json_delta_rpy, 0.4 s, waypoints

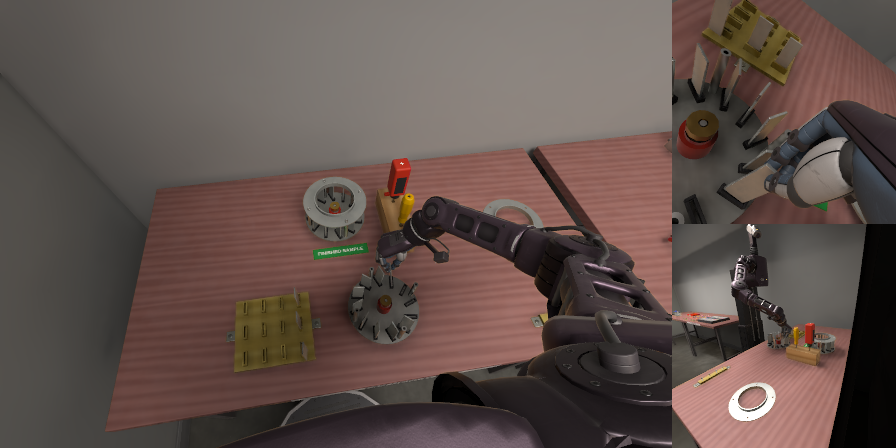R 416 -228 97, -13 -5 -99, 25 97 -8, 0, tips 13 33 104, 20 44 106, 5 44 105, -9 35 47, -18 35 43. Base. Head -14 56. Camera 119 -20 797, 54 -13 -83, -23 -97 0

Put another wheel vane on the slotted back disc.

{"arm": {"position": {"x": -4.1, "y": -5.0, "z": -2.9}, "rotation": {"roll": 3.6, "pitch": -5.4, "yaw": -0.4}, "thumb": {"thumb_x": 2.1, "thumb_y": 13.9, "thumb_z": -5.1}, "index": {"index_x": -2.0, "index_y": -8.0, "index_z": -3.1}, "middle": {"middle_x": -0.6, "middle_y": -6.2, "middle_z": -3.0}, "ring": {"ring_x": 0.3, "ring_y": -0.2, "ring_z": 0.1}, "little": {"little_x": 0.7, "little_y": -0.9, "little_z": 0.9}}}
